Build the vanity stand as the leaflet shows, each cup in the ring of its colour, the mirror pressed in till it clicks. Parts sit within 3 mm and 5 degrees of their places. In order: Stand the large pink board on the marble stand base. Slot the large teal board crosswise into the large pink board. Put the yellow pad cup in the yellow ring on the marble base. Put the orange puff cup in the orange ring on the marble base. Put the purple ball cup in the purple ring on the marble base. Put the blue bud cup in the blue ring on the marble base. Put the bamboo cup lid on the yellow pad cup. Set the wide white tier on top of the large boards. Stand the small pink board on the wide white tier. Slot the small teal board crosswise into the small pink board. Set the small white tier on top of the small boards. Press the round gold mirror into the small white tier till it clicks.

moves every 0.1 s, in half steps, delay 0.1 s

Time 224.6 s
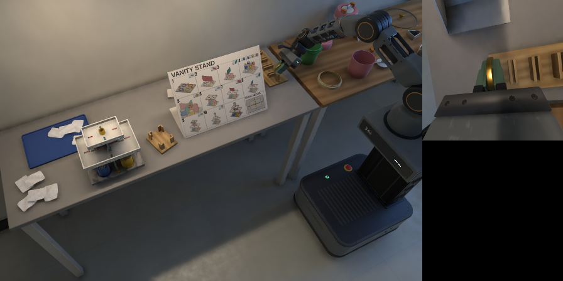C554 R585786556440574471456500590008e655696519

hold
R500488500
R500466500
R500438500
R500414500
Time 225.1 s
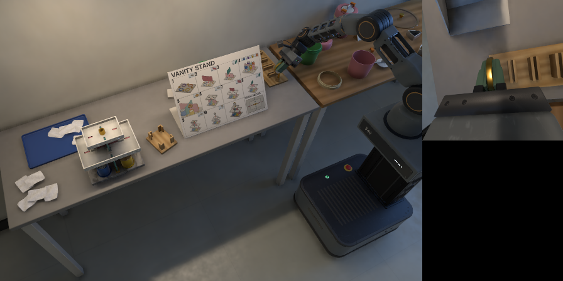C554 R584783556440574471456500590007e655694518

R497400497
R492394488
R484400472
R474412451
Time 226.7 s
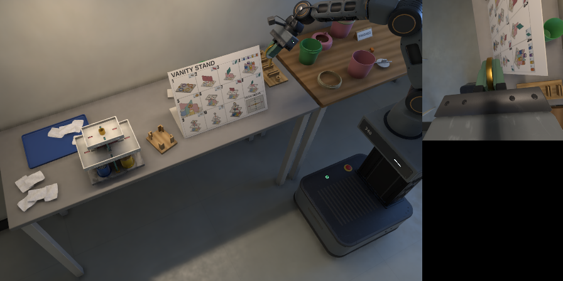C554 R561725513440574471456500590007e660663486

hold
hold
hold
hold
B502500500
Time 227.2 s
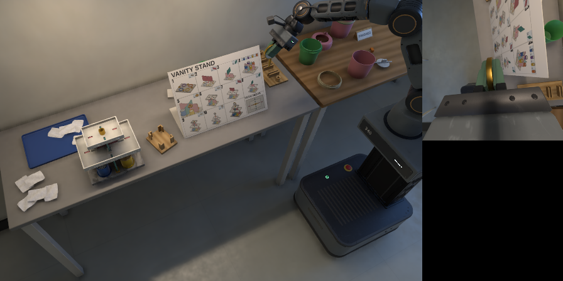C554 R560724512439574470456500590007e660663486

B507500500
B514500500
B521500500
R499500498 B528500500
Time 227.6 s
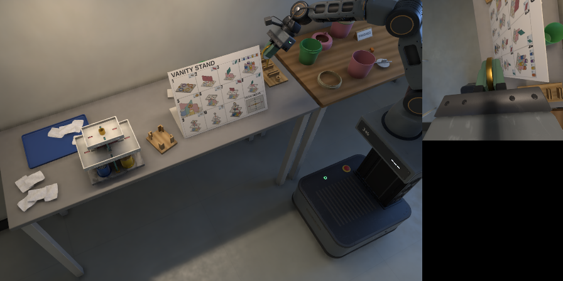C554 R557724511439574470456500590007e657663484

B536500500
B542500500
B548500500
B553500500
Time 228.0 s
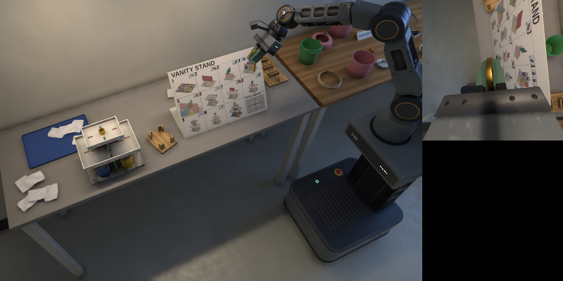C554 R542724504439574470456500590007e644663478

B558500500
B563500500
B566500500
B568500500
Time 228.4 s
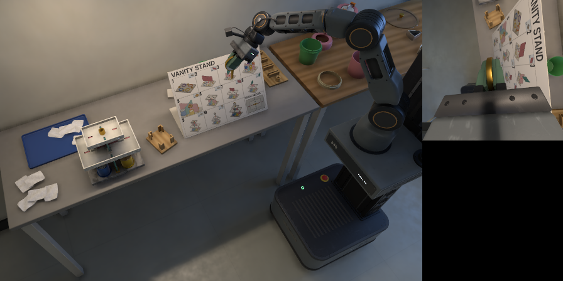C554 R518724493440574471456500590007e621663467

B571500500
B571500500
B572500500
B572500500
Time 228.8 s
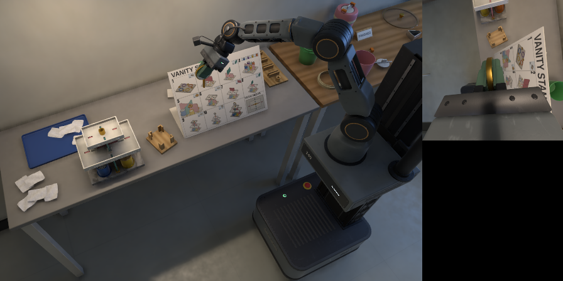C554 R491724480440574471456500590007e594663455

B572500500
B568500500
B566500500
B562500500
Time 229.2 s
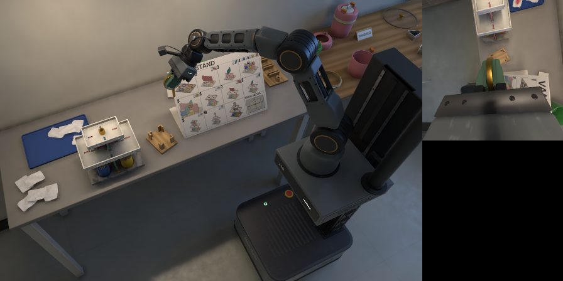C554 R463724467440574471456500590007e566663441

B558500500
B553500500
B548500500
B542500500
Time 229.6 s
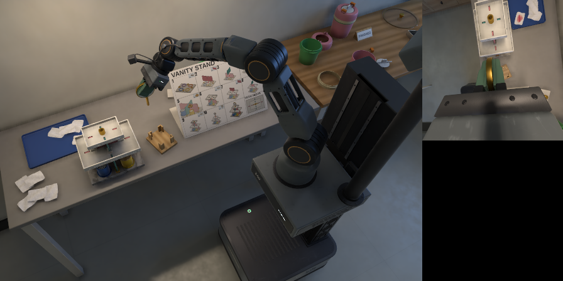C554 R441724456440574471456500590007e543663430

B536500500
B530500500
B522500500
B515500500
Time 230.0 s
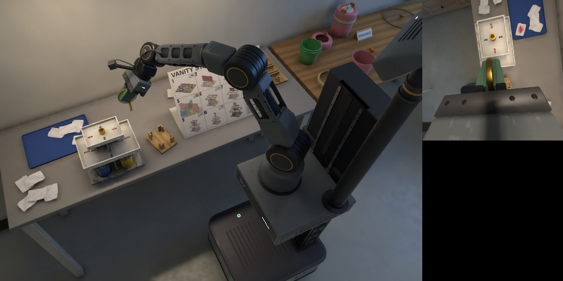C554 R427724450440574471456500590007e528663424

B507500500
hold
hold
R489504494
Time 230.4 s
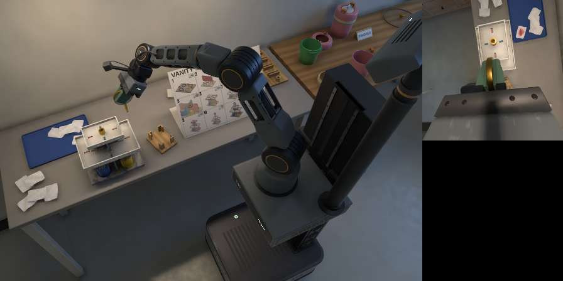C554 R425724449439574471456500590007e524663422

R471510485
R453518477
R440524470
R429526464
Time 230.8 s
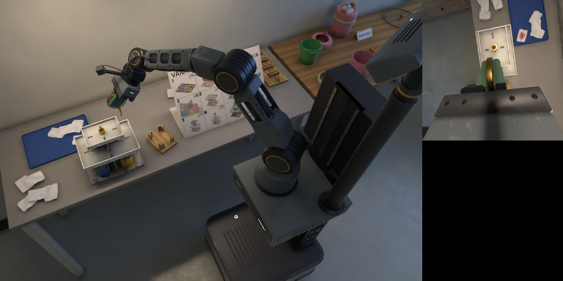C554 R418727445440574470456500590007e520665422

R425528462
R434524467
R451518474
R469510482
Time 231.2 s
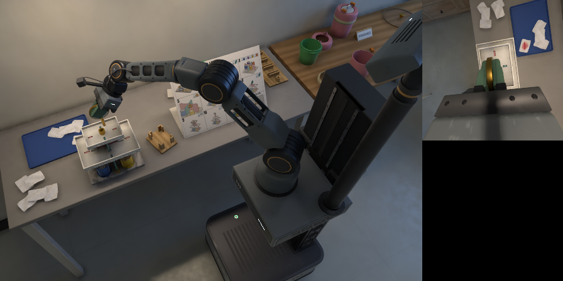C554 R403732438440574470456500590007e510674421

R482506492
R493502498
hold
hold
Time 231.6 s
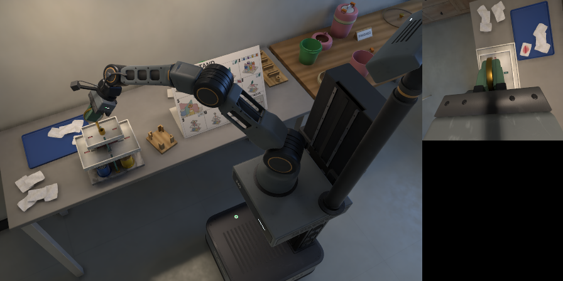C554 R400734436439574470456500590007e506678421

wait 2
R503500500502500499500
R507502502
R508506503
R505508503
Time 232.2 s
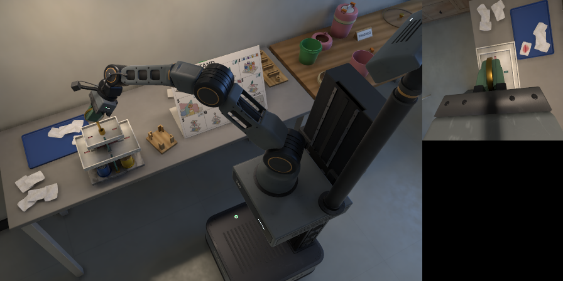C554 R400734436440574471456499590007e507677421

R501510502
R500512500
R500512500
R500512500
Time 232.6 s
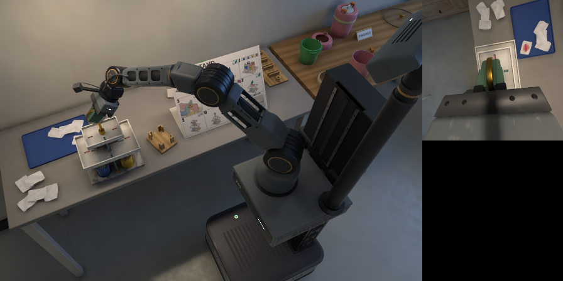C554 R401736437440574471456500590007e507678421

R500510500
R500512500
R500510500
R500510500
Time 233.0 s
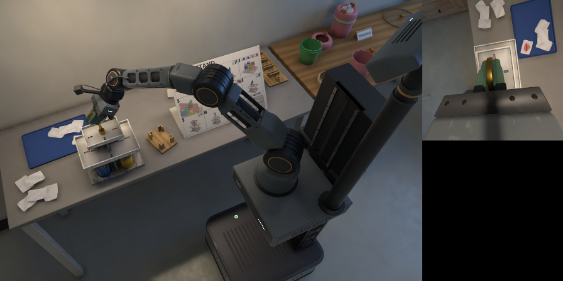C554 R401739437440574471456500590007e506678421

R500510500
R500512500
R500512500
R500514500
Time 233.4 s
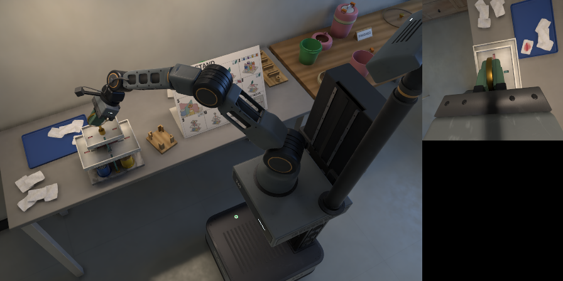C554 R401741437440574471456499590007e506679421

R500518500
hold
hold
R500506500
R502496499
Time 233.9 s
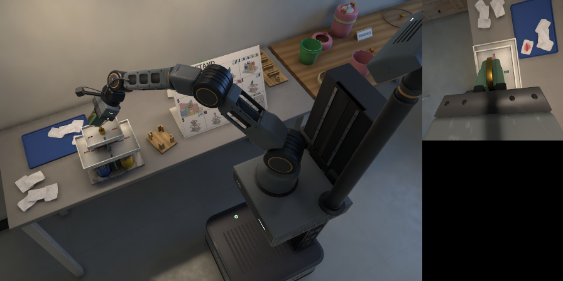C554 R401741437439574471456499590007e506679421

R502494499
hold
hold
hold
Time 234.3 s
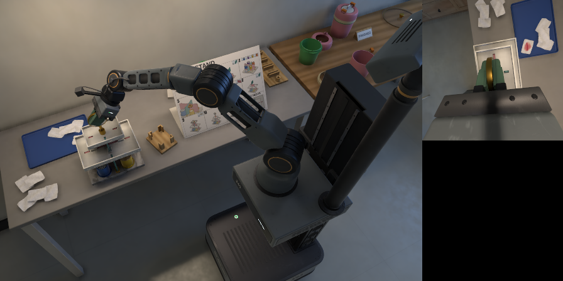C554 R401740436440574471456500590007e506679421

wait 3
R500498500
hold
R500498500
hold
hold
R500502500
R500506500
hold
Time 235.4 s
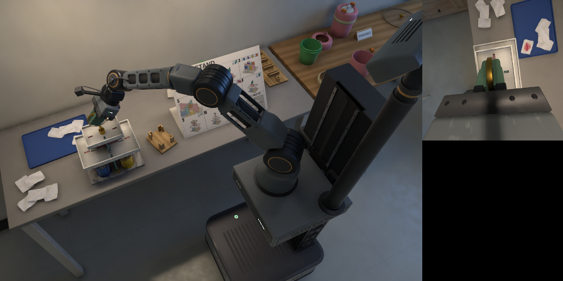C554 R401740436440574471456500590007e506679421

hold
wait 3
R500500500500500500540
R500500500500500500540
R500500500502500499540
